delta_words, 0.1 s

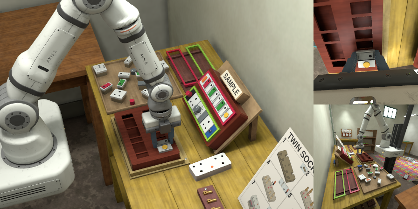R -47 1168 1175, -1 100 0, 96 0 29, 42. Base. Camera 1225, -4 65 76, 100 6 0

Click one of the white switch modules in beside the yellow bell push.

R right 2 up 9 away 1 tipaway 0 open 15 B500500500
